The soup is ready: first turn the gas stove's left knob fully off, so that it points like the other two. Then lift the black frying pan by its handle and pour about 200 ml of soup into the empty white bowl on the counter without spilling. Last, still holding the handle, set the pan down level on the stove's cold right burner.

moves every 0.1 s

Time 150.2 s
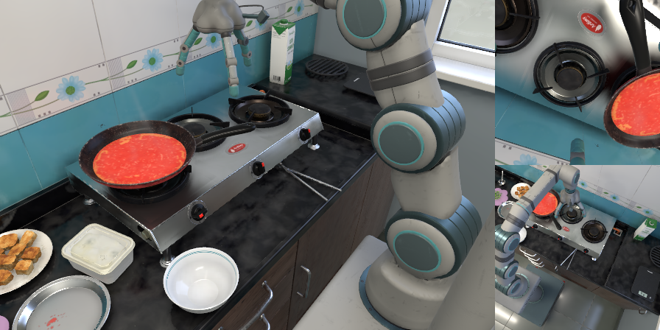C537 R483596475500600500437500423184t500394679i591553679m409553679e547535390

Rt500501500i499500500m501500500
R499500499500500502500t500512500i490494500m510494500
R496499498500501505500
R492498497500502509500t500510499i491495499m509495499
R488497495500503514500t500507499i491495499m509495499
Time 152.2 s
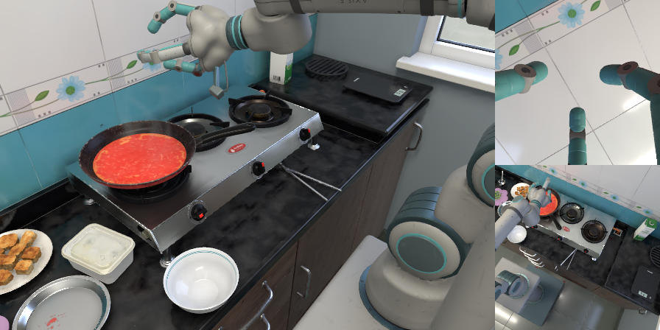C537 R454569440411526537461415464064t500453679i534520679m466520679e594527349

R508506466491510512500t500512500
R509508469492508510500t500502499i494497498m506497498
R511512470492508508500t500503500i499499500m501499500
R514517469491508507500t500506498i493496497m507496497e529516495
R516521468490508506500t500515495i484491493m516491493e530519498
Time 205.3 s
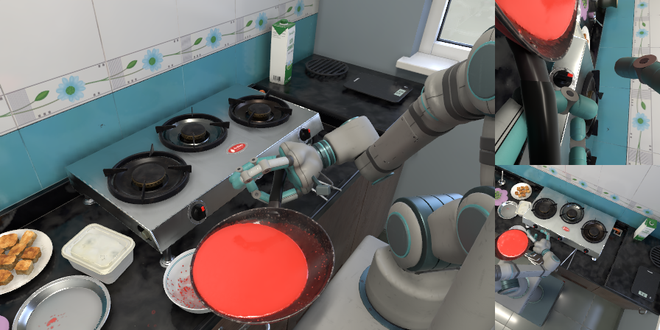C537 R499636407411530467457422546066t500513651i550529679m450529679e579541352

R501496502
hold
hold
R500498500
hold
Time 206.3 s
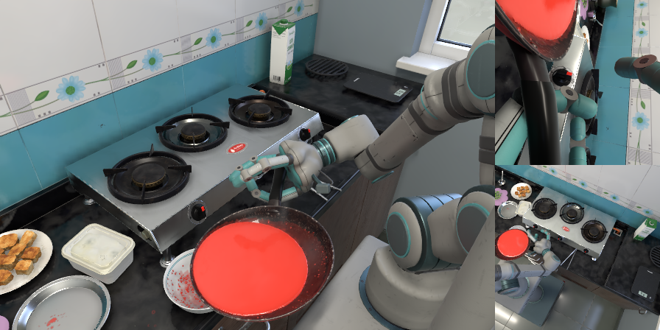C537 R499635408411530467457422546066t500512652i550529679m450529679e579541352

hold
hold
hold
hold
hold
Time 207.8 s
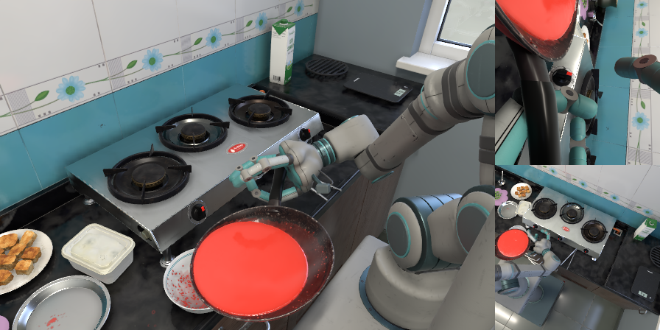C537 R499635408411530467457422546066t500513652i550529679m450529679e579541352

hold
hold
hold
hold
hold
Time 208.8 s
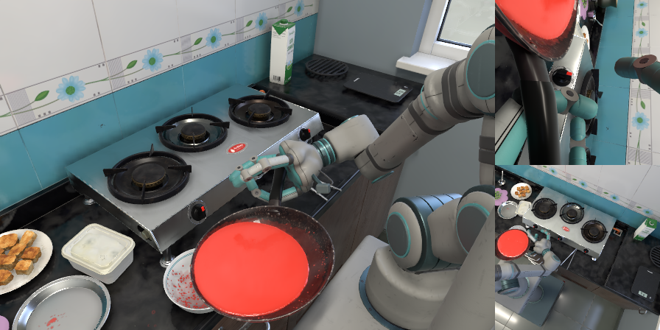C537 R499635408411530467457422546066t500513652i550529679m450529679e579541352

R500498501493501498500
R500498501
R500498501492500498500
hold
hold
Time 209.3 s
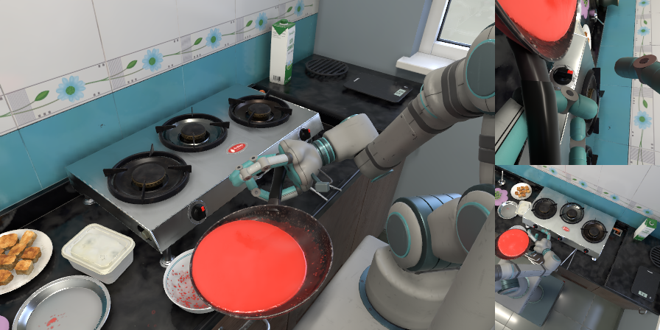C537 R499635409411531467456423546066t500513652i550529679m450529679e579541352

R501497500
hold
hold
hold
hold
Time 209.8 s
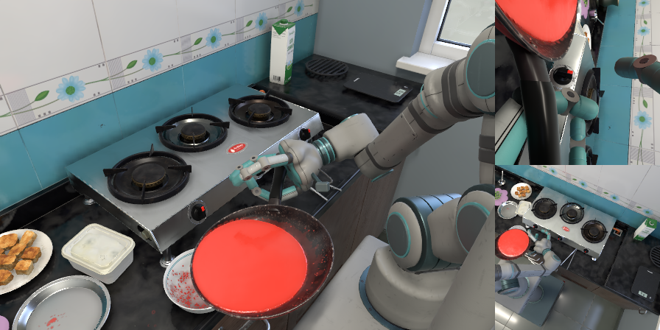C537 R499635409411531467456423546066t500514651i550529679m450529679e579541352

hold
hold
hold
hold
hold
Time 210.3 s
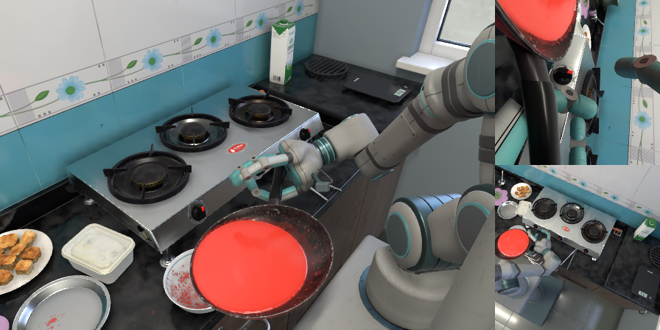C537 R499635409411531467456423546066t500512652i550529679m450529679e579541352

hold
hold
hold
hold
hold
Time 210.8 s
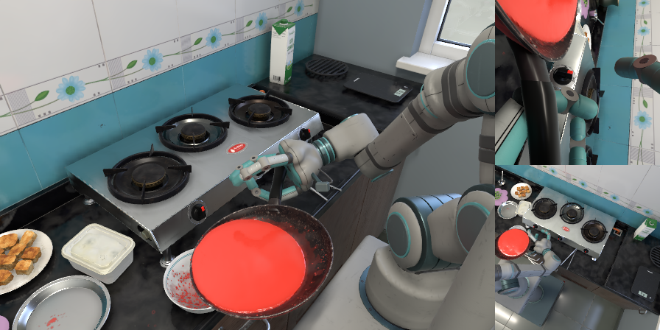C537 R499635409411531467456423546066t500513652i550529679m450529679e579541352

hold
hold
hold
hold
hold
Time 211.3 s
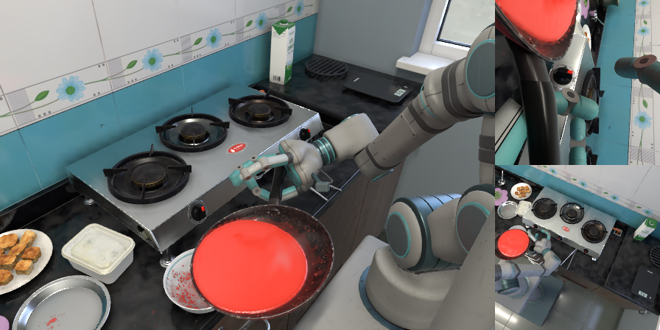C537 R499635409411531467456423546067t500514651i550529679m450529679e579541352

hold
hold
hold
hold
hold
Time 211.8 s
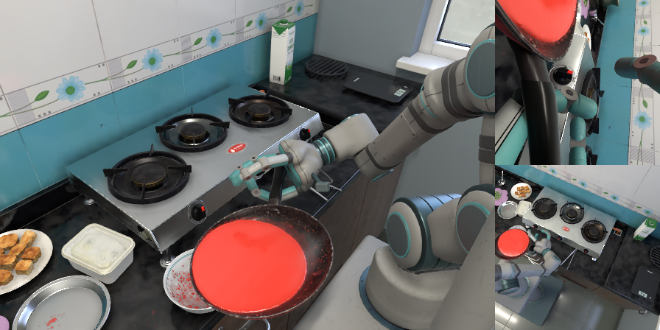C537 R499635409411531467456423546066t500512652i550529679m450529679e579541352

hold
hold
hold
hold
hold
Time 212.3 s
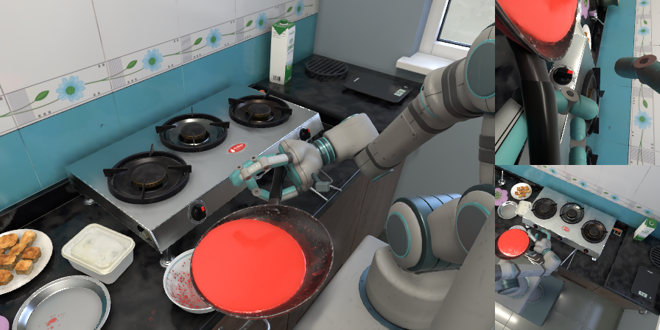C537 R499635409411531467456423546066t500513651i550529679m450529679e579541352

R500498499494500500500
hold
R499498499493500500500
hold
hold
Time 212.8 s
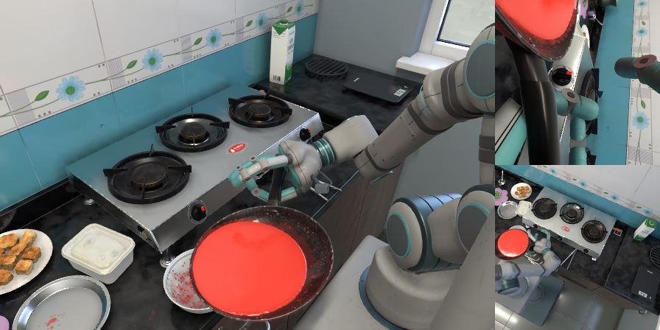C537 R499636408411530467457422546067t500514651i550529679m450529679e579541353

hold
hold
hold
hold
hold
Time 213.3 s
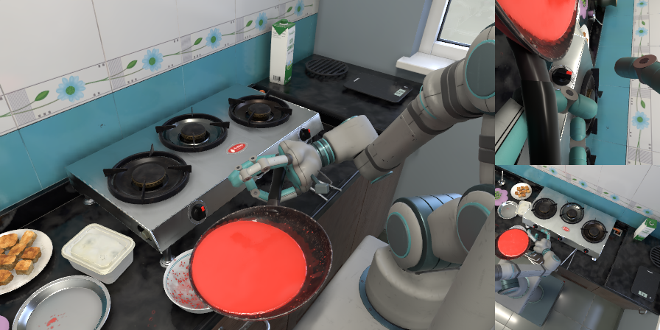C537 R499635408410530467457422546066t500513652i550529679m450529679e579541353

hold
hold
hold
hold
hold
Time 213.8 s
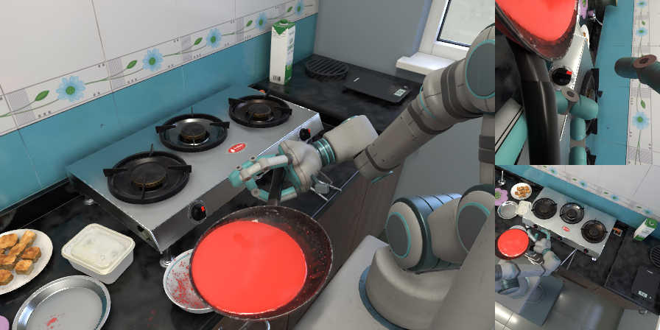C537 R499635408410530467457422546066t500514651i550529679m450529679e579541353

hold
hold
hold
hold
hold
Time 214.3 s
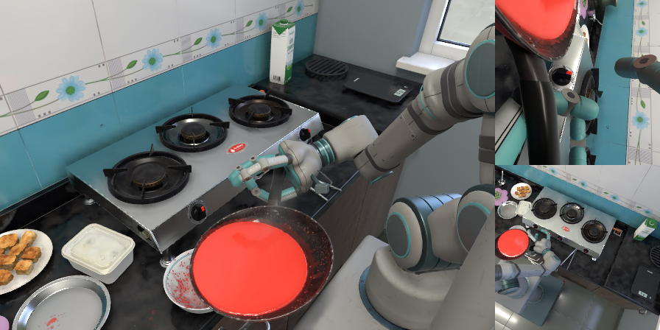C537 R499635408410530467457422546067t500514651i550529679m450529679e579541353

hold
hold
hold
hold
hold
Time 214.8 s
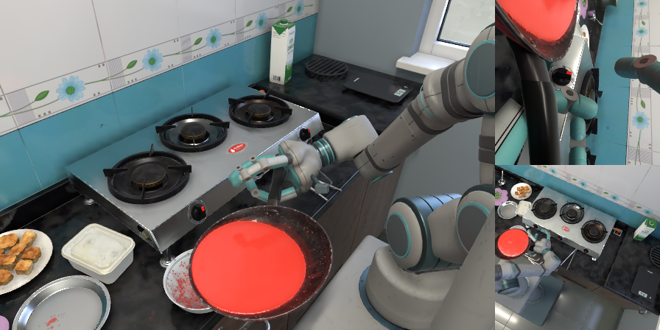C537 R499636408410530467457422546066t500513652i550529679m450529679e579541353

hold
hold
hold
hold
hold
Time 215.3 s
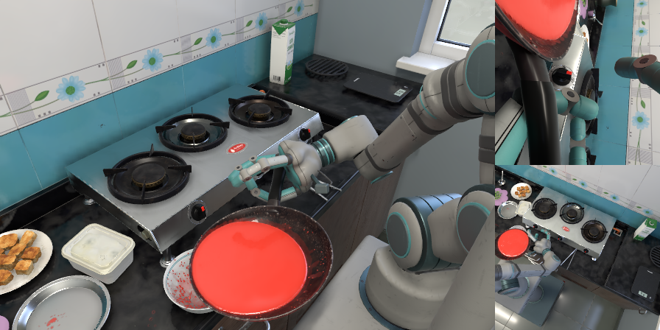C537 R499635408410530467457422546067t500514651i550529679m450529679e579541353

hold
hold
hold
R501498499
hold
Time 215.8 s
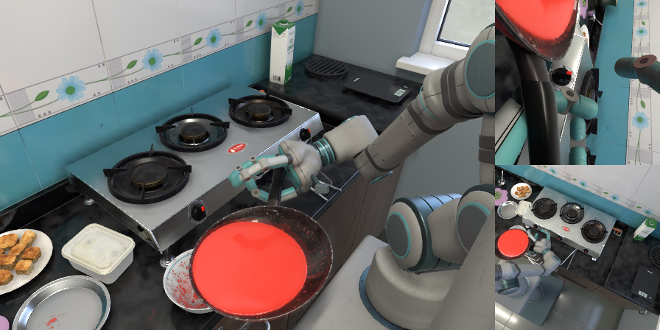C537 R499636408410530467457422546066t500513652i550529679m450529679e579541353

R501498499493500498500
R501498499
R501498499
hold
R501498500492500498500
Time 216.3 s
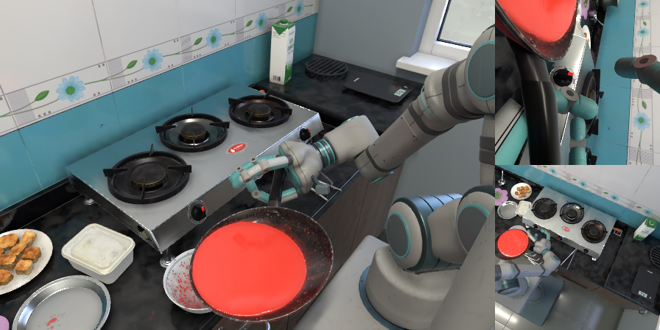C537 R499636408411531467456422546066t500513652i550529679m450529679e579541352

R501498499
hold
hold
hold
hold
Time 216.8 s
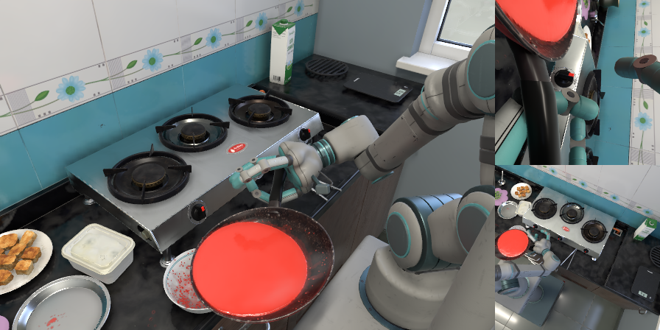C537 R499636407411531467456423546067t500514651i550529679m450529679e579541352

hold
hold
hold
hold
hold
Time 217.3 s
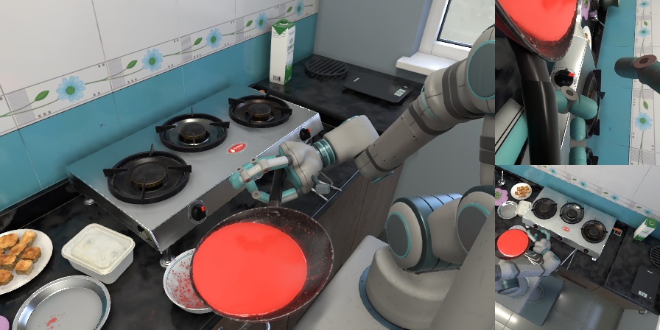C537 R499636407411531467456423546066t500513652i550529679m450529679e579541352

hold
hold
hold
hold
hold
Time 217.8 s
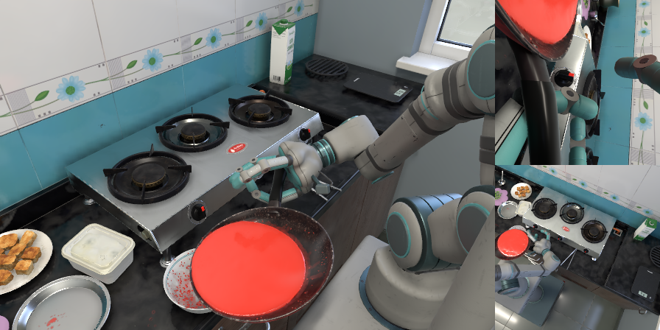C537 R499636407411531467456423546066t500513651i550529679m450529679e579541352

hold
hold
hold
hold
hold
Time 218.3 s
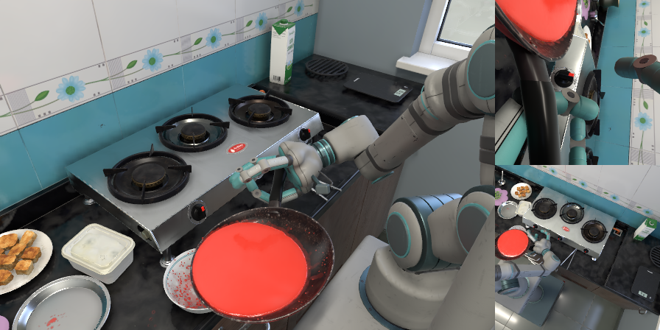C537 R499636407411531467456423546067t500514651i550529679m450529679e579541352

hold
hold
hold
hold
hold
